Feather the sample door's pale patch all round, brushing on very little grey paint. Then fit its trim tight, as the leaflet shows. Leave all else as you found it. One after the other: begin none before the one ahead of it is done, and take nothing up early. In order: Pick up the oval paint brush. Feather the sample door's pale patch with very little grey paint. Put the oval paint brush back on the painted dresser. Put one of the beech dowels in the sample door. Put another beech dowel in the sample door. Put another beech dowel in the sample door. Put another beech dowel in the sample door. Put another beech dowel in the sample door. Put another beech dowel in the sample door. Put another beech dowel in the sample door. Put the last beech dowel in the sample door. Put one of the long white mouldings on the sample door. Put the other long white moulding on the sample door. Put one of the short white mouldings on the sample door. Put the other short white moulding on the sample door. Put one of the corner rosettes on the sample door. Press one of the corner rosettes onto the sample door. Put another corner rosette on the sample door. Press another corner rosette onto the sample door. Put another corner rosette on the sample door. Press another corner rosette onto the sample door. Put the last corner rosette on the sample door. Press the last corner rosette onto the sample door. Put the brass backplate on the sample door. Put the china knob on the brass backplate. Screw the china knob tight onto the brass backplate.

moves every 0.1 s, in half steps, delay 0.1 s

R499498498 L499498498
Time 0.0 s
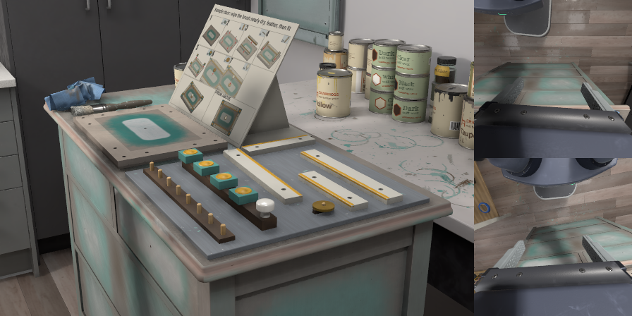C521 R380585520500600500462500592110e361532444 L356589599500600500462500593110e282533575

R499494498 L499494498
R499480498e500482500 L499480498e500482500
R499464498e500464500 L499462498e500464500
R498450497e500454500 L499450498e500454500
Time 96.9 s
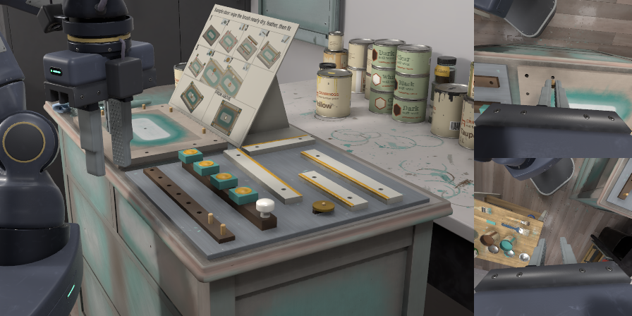C521 R463569417500600500562500578027e389517394 L432611579500600500455500589006e372521540

hold
hold
L502500499
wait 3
L497512500
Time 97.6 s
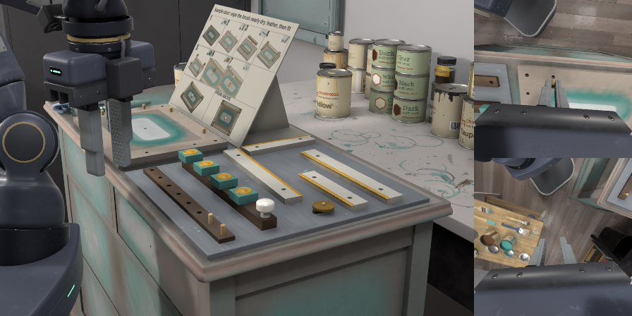C521 R463569417500600500562500578027e389517394 L433611579500600500455500589006e372521540

L497524500
L497524500
L499518498
L499516498
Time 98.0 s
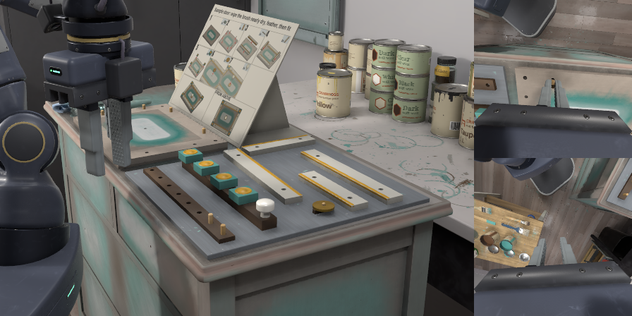C521 R463569417500600500562500578027e389517394 L432615579500600500455500589006e374520541

L500516500
L500516500
L499514498
L497508500
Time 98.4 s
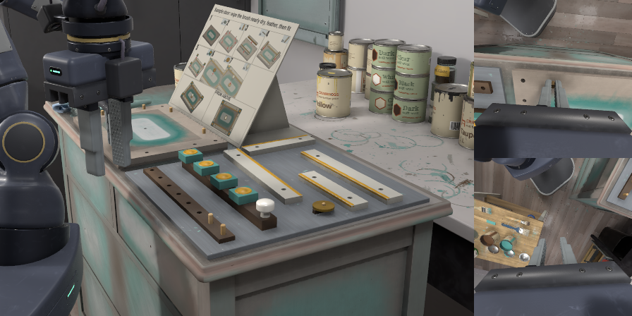C521 R463569417500600500562500578027e389517394 L432618579500600500455500589006e376520542

hold
hold
L497502500500500500514
hold
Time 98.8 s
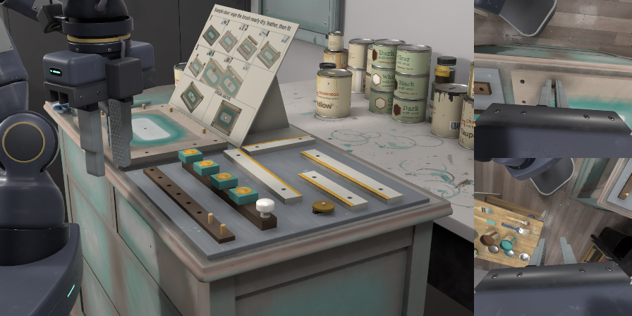C521 R463569417500600500562500578027e389517394 L432619579500600500455500589006e376520542

hold
hold
hold
hold
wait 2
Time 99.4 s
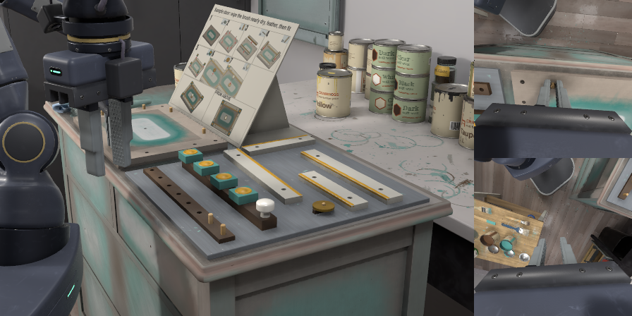C521 R463569417500600500562500578027e389517394 L432619579500600500455500589020e376520542

hold
hold
L500486500
L502464499
L510452480
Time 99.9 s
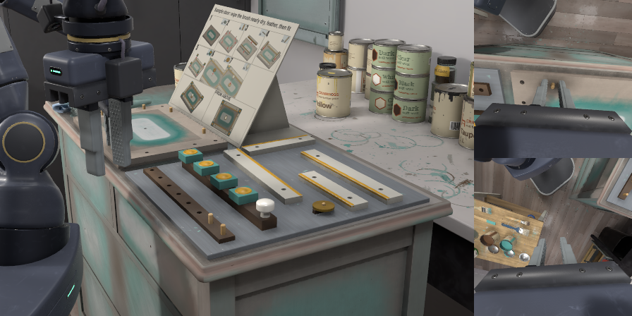C521 R463569417500600500562500578027e389517394 L432617579500600500455500589020e374520541

L525452452
L542464428498500501504
L553484413
L557498405
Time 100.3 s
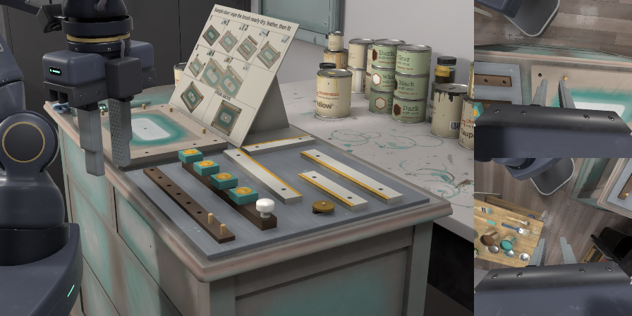C521 R463569417500600500562500578027e389517394 L439608568500600500455500589020e372521541

L558502399
L558500399
L558500399499500498500
L558500399
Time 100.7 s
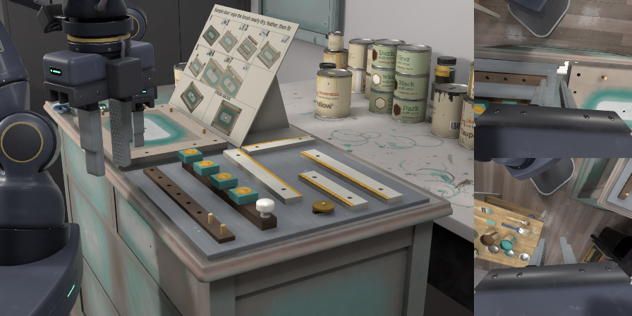C521 R463569417500600500562500578027e389517394 L451608548499600501455499589024e381519546

L559500398
L559500401
L559500401
L558500399
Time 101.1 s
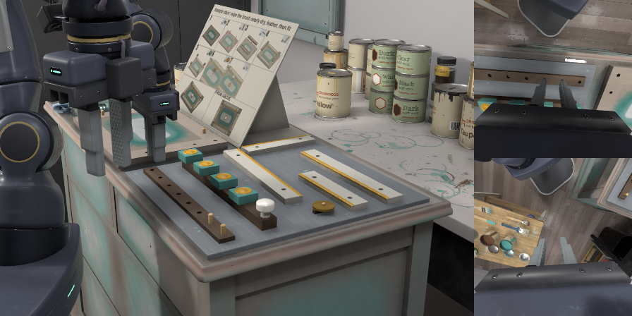C521 R463569417500600500562500578027e389517394 L464608527500600501455499589024e399517551

L559500398
L559500398
L559500401
L554502407
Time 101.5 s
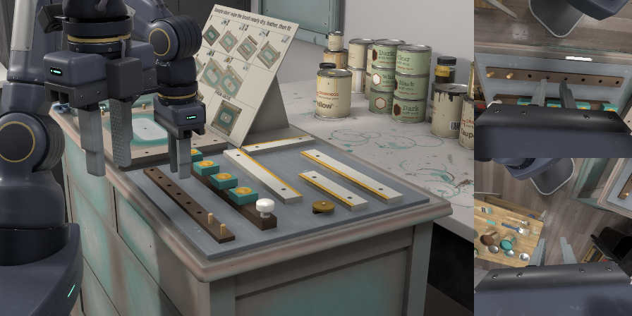C521 R463569417500600500562500578027e389517394 L476608506500600500455499589024e423519549

L546504417
L536510437
L522516462
L510516483
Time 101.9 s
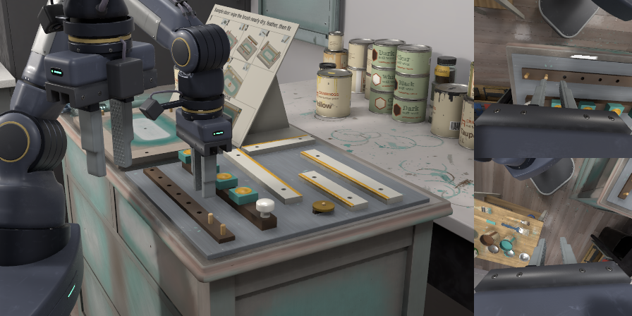C521 R463569416500600500562500578027e388517394 L486610490500600500455499589024e438522544

L503508493
L499502498
hold
hold
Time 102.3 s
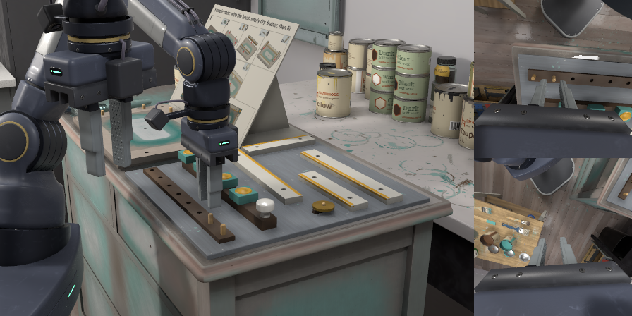C521 R463569416500600500562500578027e388517394 L487612489500600500455500589024e439522543

hold
hold
L497498502
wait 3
L498520501
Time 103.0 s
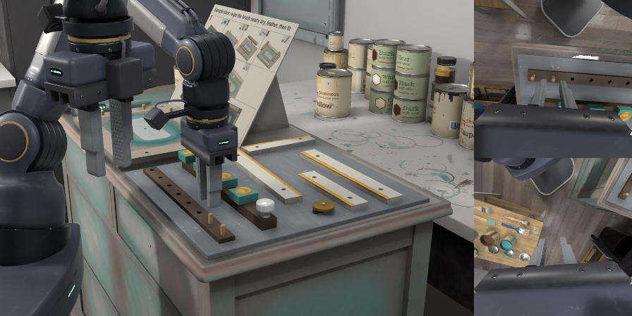C521 R463569416500600500562500578027e388517394 L487612489500600500455500589024e439522543

L497538502
L498538504
L498522501
L497510500
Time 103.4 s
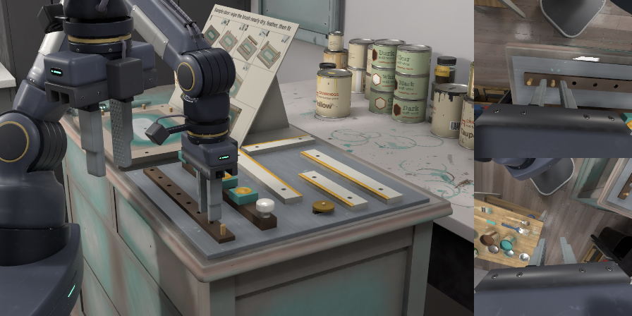C521 R463569416500600500562500578027e389517394 L487619489500600500455500589024e442523542

hold
hold
L498498501500500500476
hold
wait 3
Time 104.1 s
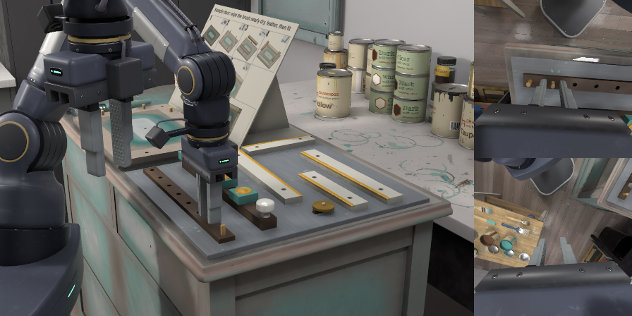C521 R463569416500600500562500578027e388517394 L486619489500600500455500589020e442524542

hold
hold
hold
L498496501
L498482501
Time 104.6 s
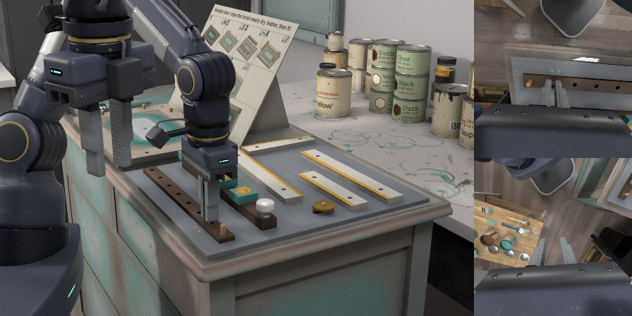C521 R463569416500600500562500578027e388517394 L487619489500600500455500589006e442524542

L497466502
L497446512
L495436531
L490454564
